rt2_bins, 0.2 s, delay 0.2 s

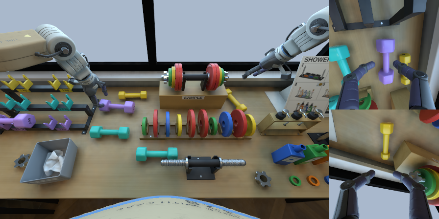R 601 -395 199, 39 14 -91, -34 94 0, 41, tips 0 -29 146, 0 29 147. L 532 289 116, 21 -3 -98, 97 -8 21, 42, tips 0 29 146, 0 -29 147. Base. Head 0 52. Camera 96 0 597, 61 0 -79, 0 -100 0

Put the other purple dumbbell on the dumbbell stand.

0 128 128 128 128 128 128 170 128 128 128 128 128 128 131 122 125 128 129 128 170 128 128 128 128 128 128 128 128 128 128 128
